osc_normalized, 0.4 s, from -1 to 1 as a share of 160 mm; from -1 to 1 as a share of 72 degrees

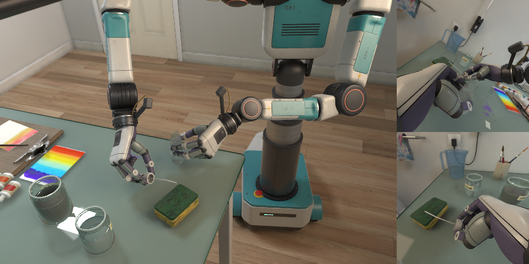R 540 -421 39, 19 54 -82, 90 -42 -7, 19, tips 15 26 122, 24 63 123, 6 58 122, -8 28 68, -16 30 59. L 436 -350 59, 0 -94 -34, -100 0 0, 30, tips 15 -21 122, 23 -66 123, 6 -66 123, -8 -29 72, -17 -30 63. Camera 1131 -188 637, -79 -12 -60, -11 99 -5

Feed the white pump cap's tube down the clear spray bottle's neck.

[-0.049, 0.026, 0.183, 0.106, 0.132, -0.126, 0.89, 0.000, 0.000, 0.000, 0.000, 0.000, 0.000, 0.000, 0.000, 0.000, 0.001, 0.002, -0.011, -0.006, 0.007, -0.011, 0.000, 0.000, 0.000, 0.000, 0.000, 0.000, 0.67, 0.000, 0.000, 0.000, 0.000, 0.000, 0.000, 0.000, 0.000, 0.000, 0.002, 0.010, -0.033, 0.003, 0.000, -0.019]
